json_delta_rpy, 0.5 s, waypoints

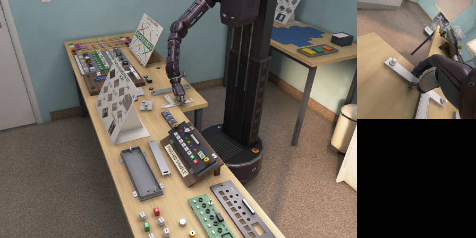R 476 14 773, 0 0 -100, 26 97 0, 17, tips 13 23 104, 20 52 106, 5 52 105, -8 34 49, -18 33 44. Base. Camera 1462 1251 1707, -51 -66 -55, -79 62 0

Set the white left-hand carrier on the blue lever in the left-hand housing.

{"arm": {"position": {"x": 0.8, "y": -3.5, "z": 35.2}, "rotation": {"roll": -0.2, "pitch": -0.1, "yaw": -0.8}, "grip": 0.02, "thumb": {"thumb_x": 1.9, "thumb_y": 19.4, "thumb_z": -6.3}, "index": {"index_x": -1.7, "index_y": -10.5, "index_z": -3.4}, "middle": {"middle_x": -0.3, "middle_y": -8.9, "middle_z": -3.8}, "ring": {"ring_x": 0.0, "ring_y": 0.8, "ring_z": -0.9}, "little": {"little_x": 0.9, "little_y": -0.6, "little_z": 1.5}}, "base": {"forward": 0.1, "left": -0.1, "turn_left": 0.0}}
